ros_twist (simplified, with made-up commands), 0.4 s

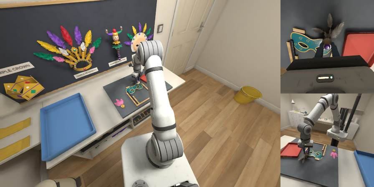R 679 -8 69, 1 0 -100, 64 -76 1, 25. Camera -1 132 708, 62 -15 -77, -24 -97 0

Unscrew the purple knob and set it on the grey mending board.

twist: {linear: {x: -0.001, y: 0.001, z: 0.001}, angular: {x: 0.00, y: 0.01, z: 2.10}}
gripper: {position: 0.014}
